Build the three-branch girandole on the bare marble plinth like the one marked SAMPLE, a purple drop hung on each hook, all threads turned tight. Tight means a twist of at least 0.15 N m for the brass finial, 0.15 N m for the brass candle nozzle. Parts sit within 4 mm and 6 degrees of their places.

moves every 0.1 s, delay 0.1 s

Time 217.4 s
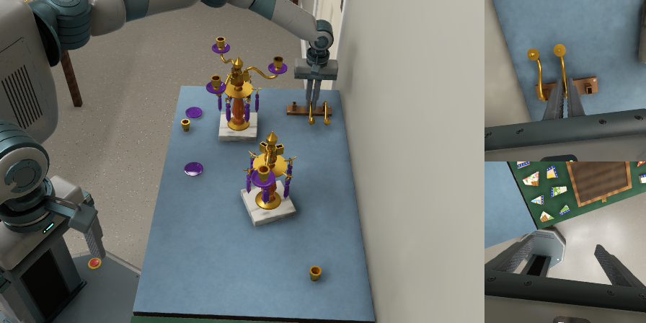C546 R434665345500600500449500414128e370610290 L557760566499600500400499505008e483651564

L498494500
L498486500
L498476498500498499500
L498468495500495499500
L495461484500489500500
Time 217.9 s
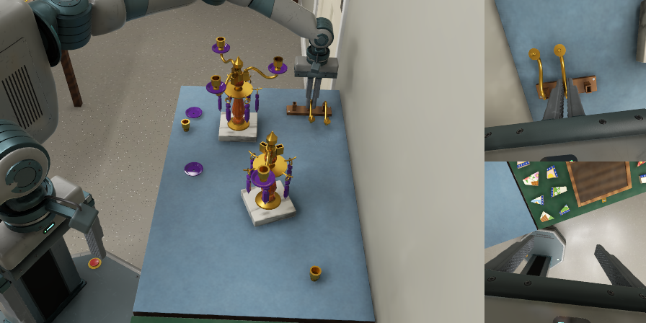C546 R434665345499600500449500414128e370610290 L557757566499600500400499505008e482649566

L492455469499481500500
L489450453499473500500
L486448442499466500500
L484449436499461500500
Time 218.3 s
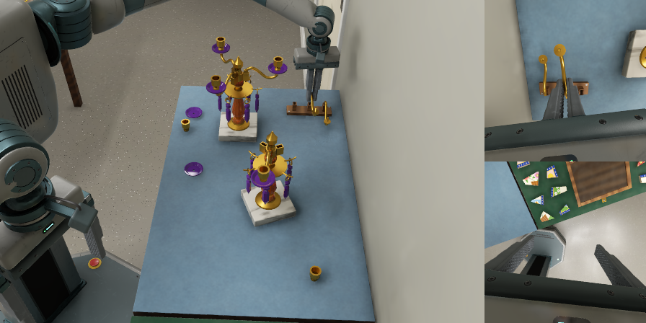C546 R434665345500600500449500414128e370610290 L555744558500600499401500487008e477644571

L482450432499457500500e499488503
L481452430499454500500e503489499
L480454429499453500500e508490494
L479456428499452500500e512491490
